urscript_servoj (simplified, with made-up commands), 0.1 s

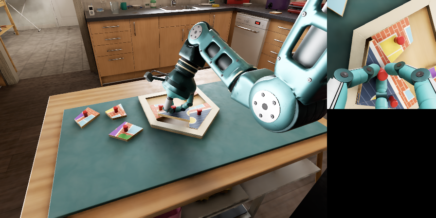R joints 5 4 102 35 -106 63, 446 33 74, 34 -2 -94, 42 -89 17, 11, tips 0 -12 152, 13 7 152, -13 7 152. Torso joints 830. Base. Camera -10 289 436, 74 -35 -58, -44 -90 -1
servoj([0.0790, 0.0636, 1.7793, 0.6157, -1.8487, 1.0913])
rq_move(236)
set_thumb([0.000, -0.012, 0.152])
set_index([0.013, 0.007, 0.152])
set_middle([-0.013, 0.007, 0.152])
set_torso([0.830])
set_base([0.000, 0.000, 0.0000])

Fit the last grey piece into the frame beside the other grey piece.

servoj([0.0878, 0.0702, 1.7575, 0.6272, -1.8487, 1.0737])
rq_move(255)
set_thumb([0.000, -0.004, 0.149])
set_index([0.004, 0.001, 0.146])
set_middle([-0.004, 0.002, 0.147])
set_base([0.000, 0.000, -0.0004])
